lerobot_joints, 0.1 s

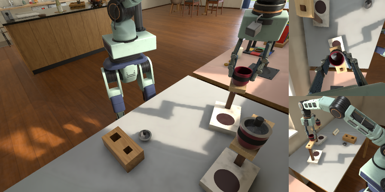R joints -31 53 -29 58 27 78 58, 624 212 1067, -6 6 -100, -80 -60 1, 53. Torso joints 440. Base. Camera 914 -264 1342, -74 29 -61, 42 91 -7
{"j1.pos": -31.2, "j2.pos": 52.5, "j3.pos": -28.7, "j4.pos": 58.0, "j5.pos": 27.4, "j6.pos": 77.6, "j7.pos": 58.3, "grip.pos": 38, "t1.pos": 439.5, "forward.pos": 0.0, "left.pos": 0.0, "turn_left.pos": 0.0}

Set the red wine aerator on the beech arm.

{"j1.pos": -31.2, "j2.pos": 52.7, "j3.pos": -28.6, "j4.pos": 58.4, "j5.pos": 27.4, "j6.pos": 77.0, "j7.pos": 58.1, "grip.pos": 31, "t1.pos": 439.6, "forward.pos": 0.0, "left.pos": 0.0, "turn_left.pos": 0.0}
